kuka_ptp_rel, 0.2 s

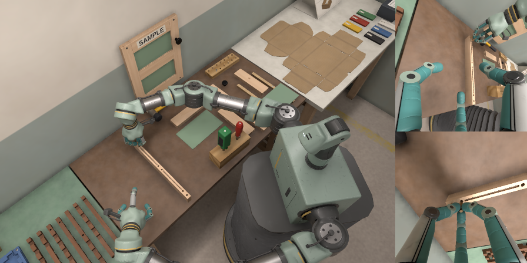R joints 89 35 -82 53 -135 117 82, 638 -344 84, 1 -2 -100, 22 98 -1, 5, tips 0 -11 146, 9 5 146, -9 6 146. L joints 80 17 -64 56 -90 83 -90, 642 -35 169, 1 -82 -57, -15 -56 81, 78, tips 0 47 147, 41 -24 147, -40 -24 146. Torso joints 274. Base. Camera 435 373 1233, -5 -54 -84, -99 15 -3

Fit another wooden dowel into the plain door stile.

R: PTP_REL {A1 -0.03, A2 -0.09, A3 -0.01, A4 -0.21, A5 0.01, A6 -0.07, A7 -0.08}
R: GRIP(2.0)
R: SET_middle({middle_x -0.2, middle_y -0.1, middle_z 0.3})
L: PTP_REL {A1 0.00, A2 -0.02, A3 0.00, A4 -0.08, A5 0.01, A6 0.02, A7 -0.06}
L: GRIP(78.1)
